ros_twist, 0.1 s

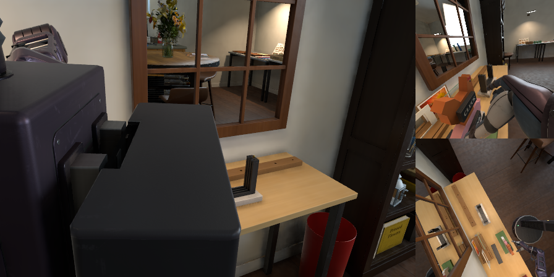R 34 -526 277, 24 -72 -65, -93 -37 7, 62, tips 13 -11 103, 12 89 103, 5 37 60, -8 34 52, -19 33 47. Base. Camera -120 241 684, -7 -93 -37, -100 6 6

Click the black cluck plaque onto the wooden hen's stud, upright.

twist: {linear: {x: 0.008, y: 0.001, z: 0.000}, angular: {x: 0.00, y: 0.00, z: 0.00}}
gripper: {position: 0.061}
thumb: {thumb_x: 0.000, thumb_y: 0.000, thumb_z: 0.000}
index: {index_x: 0.000, index_y: 0.000, index_z: 0.000}
middle: {middle_x: 0.000, middle_y: 0.000, middle_z: 0.000}
ring: {ring_x: 0.000, ring_y: 0.000, ring_z: 0.000}
little: {little_x: 0.000, little_y: 0.000, little_z: 0.000}
cmd_vel: {linear: {x: 0.000, y: 0.000}, angular: {z: 0.00}}
